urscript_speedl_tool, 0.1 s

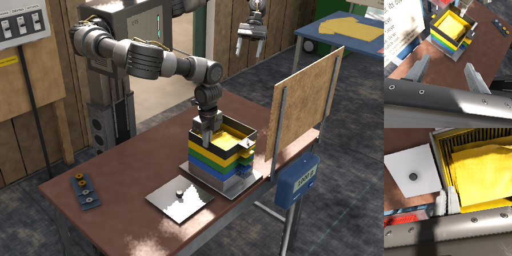R 60 855 1196, 0 100 0, 70 0 72, 3. L 231 650 1531, -22 71 -67, -95 0 31, 71. Base. Camera 1049, 0 55 83, 100 -1 0

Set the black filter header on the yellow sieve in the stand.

speedl(in_tool([0.002, 0.000, 0.004, 0.02, 0.00, 0.00]), a=5) # right
rq_move(219) # right
speedl(in_tool([0.000, 0.000, 0.000, 0.00, 0.00, 0.00]), a=5) # left
rq_move(90) # left
set_base([0.000, 0.000, 0.00])
